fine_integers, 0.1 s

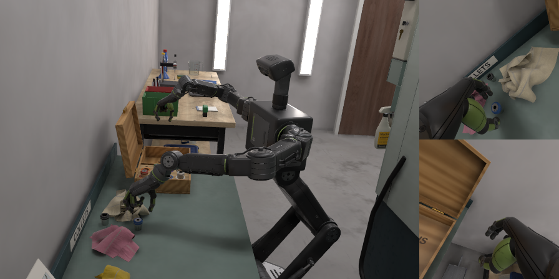R 427 -469 188, 1 1 -100, 90 -43 0, 46, tips 15 16 124, 23 77 126, 6 77 125, -10 41 66, -22 39 59. L 638 224 83, 1 1 -100, -97 26 -1, 50, tips 15 -14 124, 24 -79 125, 6 -79 125, -10 -40 66, -22 -39 59. Base. Camera 797 1400 792, -30 -89 -35, -95 30 7
42654,-46893,18782,-26505,-16822,-132,4558,1525,1641,12408,2333,7681,12573,609,7715,12540,-970,4055,6559,-2152,3899,5938,63846,22435,8326,-19063,24842,-2,4954,1532,-1437,12437,2394,-7886,12542,589,-7895,12535,-973,-4036,6563,-2154,-3881,5916,0,0,0

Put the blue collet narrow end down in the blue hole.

42673,-46881,18773,-26504,-16824,-135,4578,1534,1621,12409,2330,7687,12570,606,7721,12537,-973,4060,6564,-2113,3948,5901,64573,22775,7329,-19064,24845,-4,4972,1549,-1436,12434,2375,-7918,12538,589,-7882,12534,-974,-4038,6578,-2134,-3882,5918,-3,3,2
